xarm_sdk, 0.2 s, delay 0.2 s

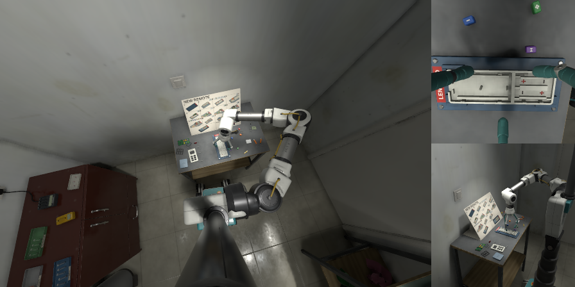R 421 -121 56, 0 1 -100, -92 38 0, 88, tips 0 -50 200, 43 25 200, -43 25 199. Base. Camera 48 -15 1071, 36 -5 -93, -14 -99 0
arm.set_servo_cartesian([420.9, -121.3, 55.9, 179.8, 0.3, -112.5])
arm.set_gripper_position(426)
arm.move_thumb(0.0, -50.2, 199.7)
arm.move_index(43.5, 25.3, 199.6)
arm.move_middle(-43.4, 24.9, 199.2)
base.move(0.0, 0.0, 0.0)

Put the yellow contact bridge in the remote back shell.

arm.set_servo_cartesian([421.0, -121.3, 61.0, 179.8, 0.3, -112.5])
arm.move_thumb(0.0, -50.0, 199.7)
arm.move_index(43.0, 25.0, 199.6)
arm.move_middle(-43.5, 24.9, 199.2)
